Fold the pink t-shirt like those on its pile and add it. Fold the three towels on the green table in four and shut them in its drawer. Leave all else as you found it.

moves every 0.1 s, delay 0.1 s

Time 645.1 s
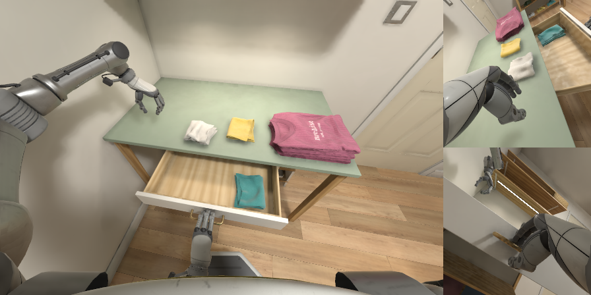C548 R480655298515550585509413549037t514524634i524577635m506578635r489579631e554640219 L411600403484599496403484482036t514475634i524423635m506424635r488423631e380546318 E500549

Ri501504501 L486499510
L494499504
hold
hold
hold
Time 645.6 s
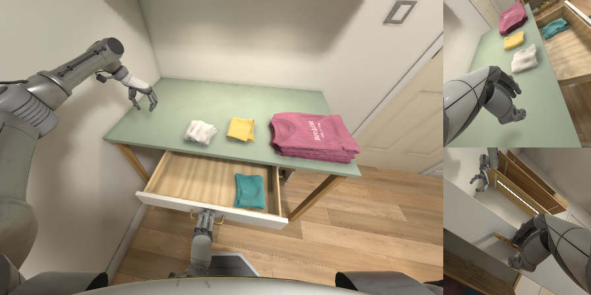C548 R480655298515550585509413549037t514524634i525577635m506578635r489579631e554640219 L405600406484599496403483480036t514475634i524423635m506424635r488423631e383546320 E500549

R499496490
R497491481i500505500
R499482479500499500500i500500499 L501498498500499500500
R502473483500497500500i500497499 L501498498
R510462490500496500500
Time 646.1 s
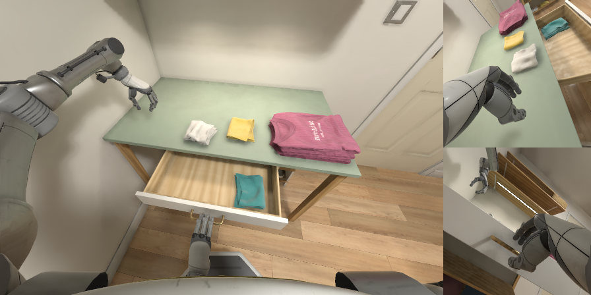C548 R480650292514550585508414550039t514524634i525581635m506578635r489579631e556639213 L405600406483599496404483480036t514475634i524423635m506424635r488423631e382546320 E500549

R518454495500494500500
R523455500500492500500
R524464505499490500500
R526472517497488500500
R528477529495485500500 L501499499
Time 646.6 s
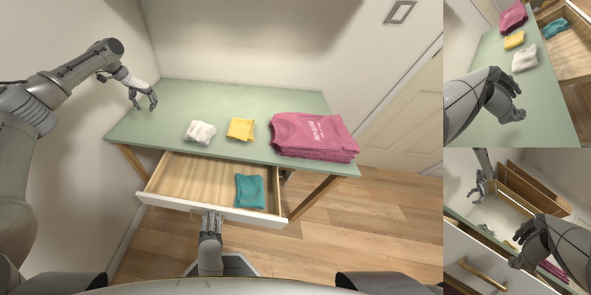C548 R488630292502553585501415553038t514524634i525578635m506578635r489579631e573637213 L405600406483599496404483479036t514475634i524423635m506424635r488423631e382546320 E500549

R527480538495484500500e547495533
R524482542495484499500e543494540
R517484542494485499500e533494542
R509484540493486498500e523494544
R504484538493487497500e516495550
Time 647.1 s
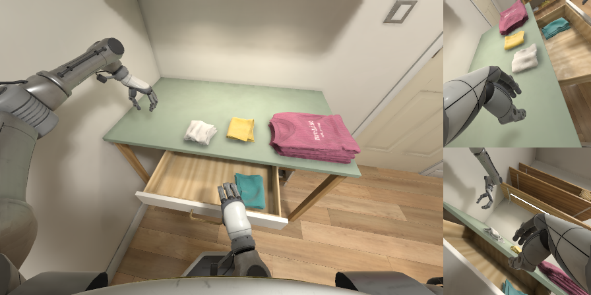C548 R498621312480563575483422561038t514524634i525578635m506578635r489579631e592634232 L405600406483599496404483479036t514475634i524423635m506424635r488423631e382546320 E500549

R501485537492487496500e514492557 Le502497502
R499486537491487495500e514488565
R497487537491487495500e515480569
R496488537491487495500e517473570
R496489538490487495500e518466569
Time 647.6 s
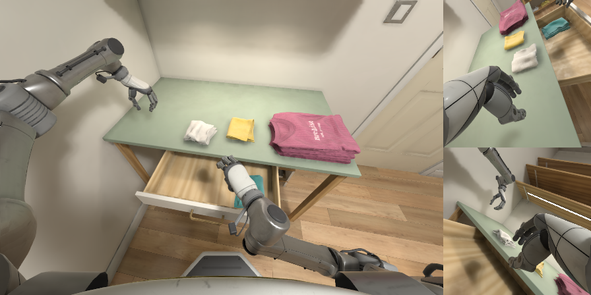C548 R497615331469575558462434565038t514524634i525578635m506578635r489579631e600626264 L405600406483599496404483479036t514475634i524423635m506424635r488423631e382545320 E500549

R495491537490487495500e518460565
R494492537491487495500e516455561
R492493537491488493500
R489494537491489491500
R484495537491490490500
